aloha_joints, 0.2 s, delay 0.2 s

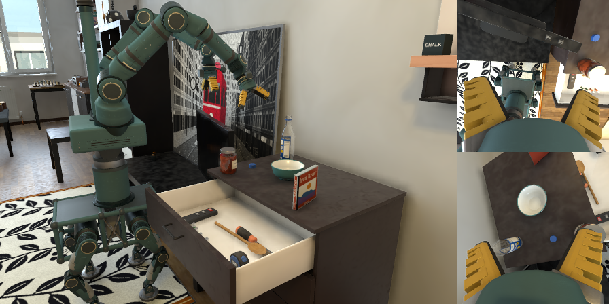R joints 9 34 3 94 -69 54 -49, 619 -373 460, 20 -51 -83, -97 2 -24, 87. L joints -35 43 -5 89 -16 59 40, 531 -74 491, 0 0 -100, 0 -100 0, 87. Torso joints 73. Camera -99 -1577 653, 42 86 -28, 90 -44 -1
[-0.608, 0.756, -0.095, 1.553, -0.275, 1.032, 0.698, 1.00, 0.151, 0.602, 0.044, 1.637, -1.208, 0.941, -0.852, 1.00, 0.073]

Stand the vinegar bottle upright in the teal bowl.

[-0.608, 0.757, -0.095, 1.553, -0.274, 1.033, 0.698, 1.00, 0.099, 0.694, 0.048, 1.549, -1.328, 0.916, -1.026, 1.00, 0.073]
